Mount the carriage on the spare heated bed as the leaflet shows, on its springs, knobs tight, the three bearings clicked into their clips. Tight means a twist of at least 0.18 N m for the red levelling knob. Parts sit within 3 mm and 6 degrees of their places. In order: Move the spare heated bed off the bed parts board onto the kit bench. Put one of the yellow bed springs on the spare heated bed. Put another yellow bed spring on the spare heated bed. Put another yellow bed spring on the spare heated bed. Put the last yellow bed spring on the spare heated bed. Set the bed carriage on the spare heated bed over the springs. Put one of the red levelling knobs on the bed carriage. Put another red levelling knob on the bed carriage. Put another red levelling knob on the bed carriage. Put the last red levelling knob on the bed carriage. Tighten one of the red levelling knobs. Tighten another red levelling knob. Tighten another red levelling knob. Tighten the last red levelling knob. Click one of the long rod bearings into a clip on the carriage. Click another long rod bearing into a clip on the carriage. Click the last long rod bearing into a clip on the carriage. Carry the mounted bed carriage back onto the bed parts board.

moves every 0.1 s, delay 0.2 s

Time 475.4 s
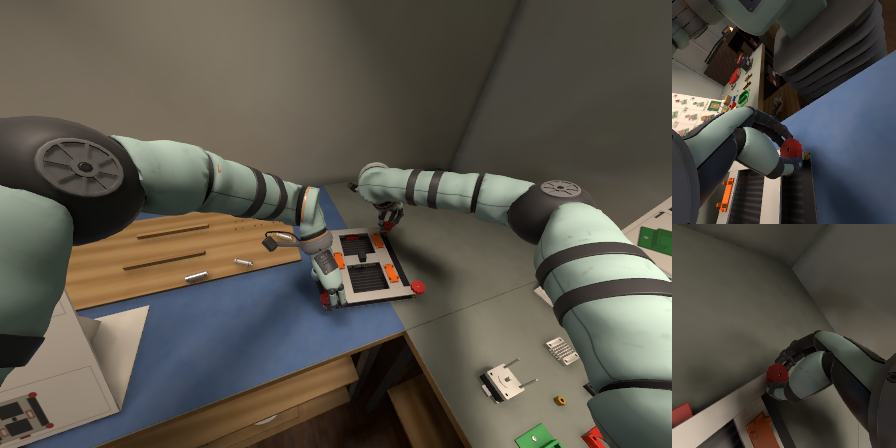C542 R546609374499600501587501550025t512520605i519557605m505558605e579546310 L503608313500600501443500582024t513479604i520442605m505442605e455525285 E488530

hold
Rt502506499i500498500m500497499 L500498498500500500500t500486496m500506498
hold
Lt500488497i500507499m500505499
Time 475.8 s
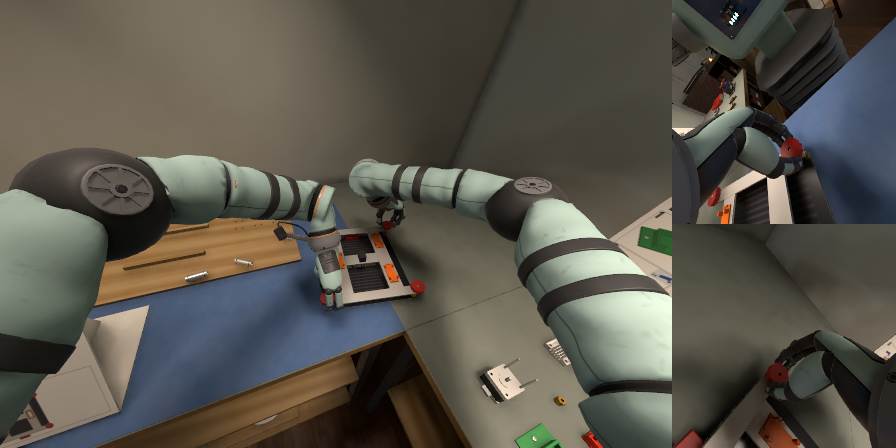C542 R546608373500600501595500532025t512521604i520558605m505559605e573546311 L504608313500600500460500592024t513479604i520442605m505442605e457529286 E488530

Rt500502500i500499500m500498500 L499498498500499500500t500495499i500503499m500502499e497506502
R499498499500497500500t500499500i500500499m500499500 L499498498500496500500t500501500i500499500m500499500e491506502
R500498499500478500500t500499500i500501500m500501500 L499498498500481500500t500501500e479501502
R500498498499457500500t500498500i500502500m500502500 L499498498500462500500t500501500i499498500m500498500
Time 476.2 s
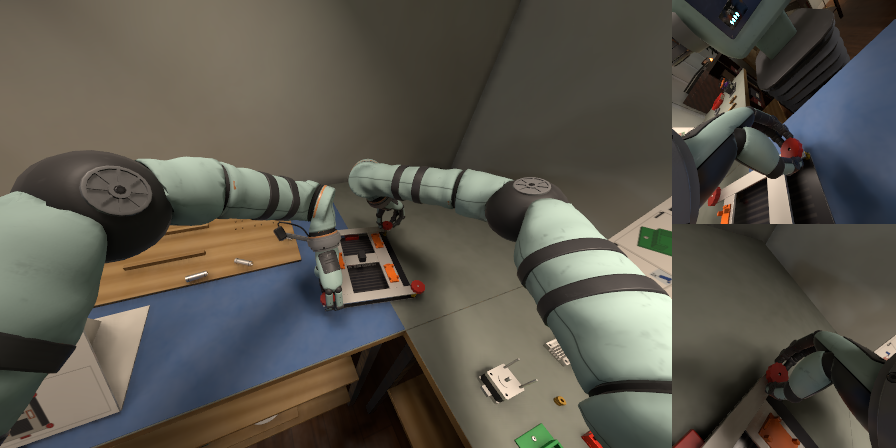C542 R546608374500600501594500533026t512520605i520558606m505559606e572546311 L504608313500600500459500591025t513479604i520441605m505442605e456530286 E488530

R500498498500446500500t500498500i500503500m500503500 L499498498500453500500t500502500i500498500m500498500
R500498498500443501500t500496500i500504500m500505500 L499498498500450500500t500505500i500495500m500496500
R500498498500443501500t500495500i500505500 L499498498500450499500t500505500i500496500m500495500
R500498498500443501500e535503482 L499498499501450499500t500504500
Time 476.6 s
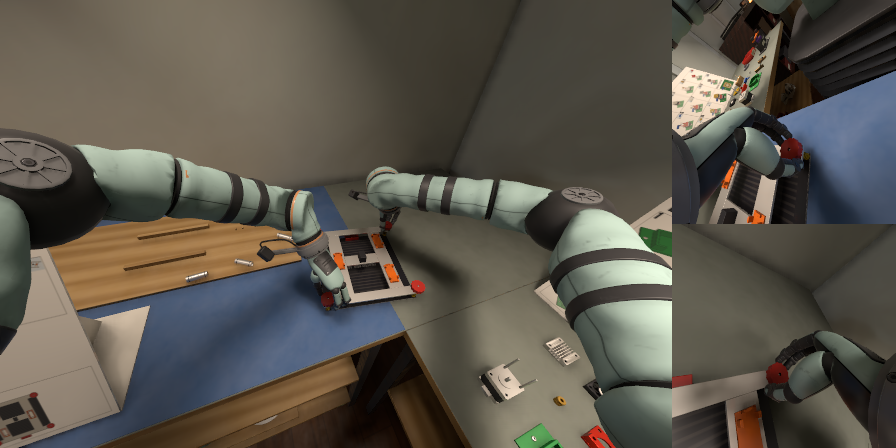C542 R546609374500600500555500583031t512518605i520561605m505562606e587547308 L504609313499600500416499555030t513481604i520439605m505439605e444526286 E488530

R500498499500444501500i500502500 L499498499500451499500
R501498499500447501500 L498498498500453499500
R501497500501448501500 L499498499500454500500
R500497500501448501500e499523500 L499499499500455500500
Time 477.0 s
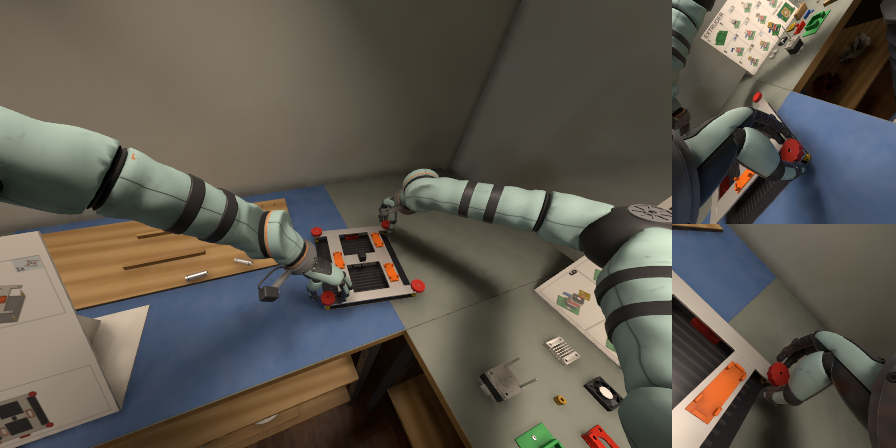C542 R546608373501600499474501596039t512514605i520565606m505565606e602548300 L504608313500600500401500483038t513486604i520435605m505435605e437515281 E488530

R500497500500448501500 L499499499501454500500e532483491
R500499500499446501500 L498499499501451501500
R499499499500448502500 L498499499500450501500e546489488
R498498498500456501500 L499499499501450500500e536499493
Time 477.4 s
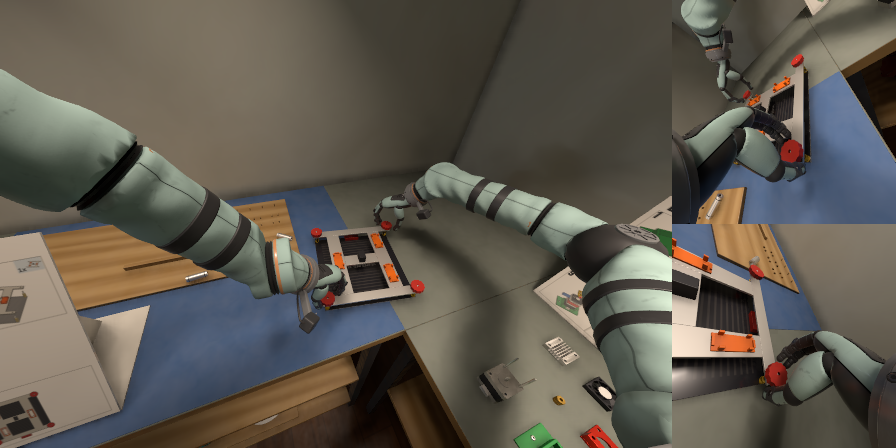C542 R546608374502600500413502549039t512513605i520565606m505565606e603556300 L504608313501600499436500424038t513486604i520435605m505435605e447506276 E488530

R498498498500469500500 L499499498501454501500e522507500
R498498498500486500500 L498499497500462501500e511512506
R499497498 L499499497500474501500e505512507
R500497497500500499500 L499499497500488501500
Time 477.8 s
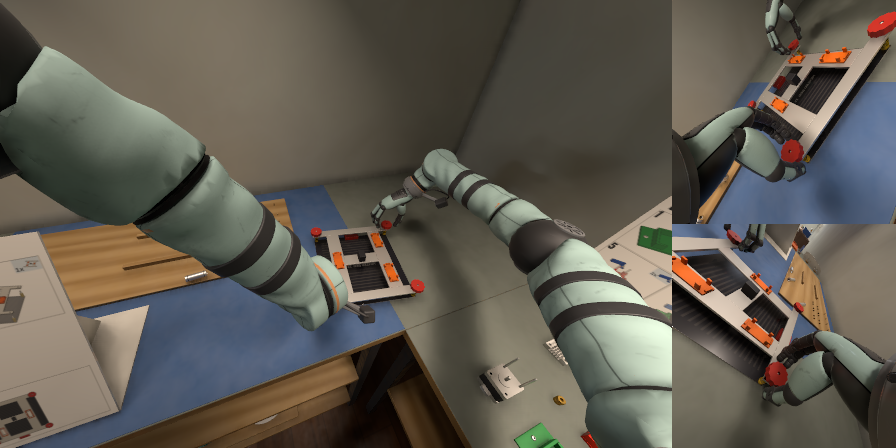C542 R545608374499600500400499494039t512513605i520565606m505565606e587561307 L504608313501600500501500400038t513486604i520435605m505435605e462503273 E488530

hold
hold
hold
R500499498t500506500i500495500m501494500 L500499498t500494500i500505500m500505500
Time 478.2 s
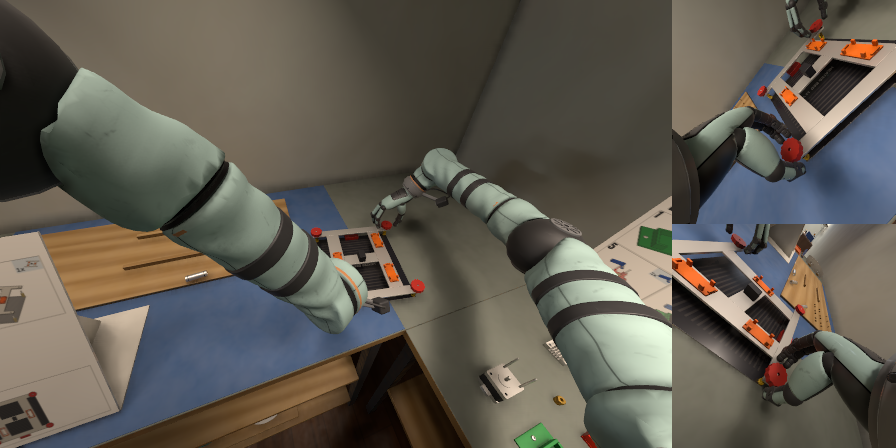C542 R546608374500600500400500493039t512513605i520565606m505565606e586561307 L503608313500600500518500402038t513486604i520435605m505435605e463506274 E488530

R501499498
R501498498500501500500t500506500i500495500m500494500 L500498498500501500500i500505500m500505500
R500498498500502500500t500503500m500498500 L500498498500502500500t500496500i500505500m500505500
R499498498500503499500t501504499i500497499m500497499 L499498498500503500500i500501500m500501500
R500498498500505499500t501510498i499495499m500495498 L499498498500505500500t500493498i500503499m500503498
